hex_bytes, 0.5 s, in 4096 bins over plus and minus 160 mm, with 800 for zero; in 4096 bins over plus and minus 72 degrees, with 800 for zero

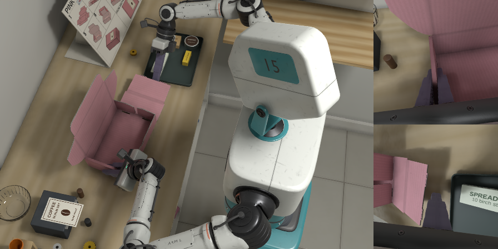R -82 1533 1158, -20 84 -51, 30 54 78, 0. L -232 1547 783, -62 70 36, 36 -15 92, 8. Base. Camera 2399, 2 85 53, 100 -2 0

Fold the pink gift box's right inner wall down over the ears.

80874D837800800800FFF800800800800800800FFF800800800
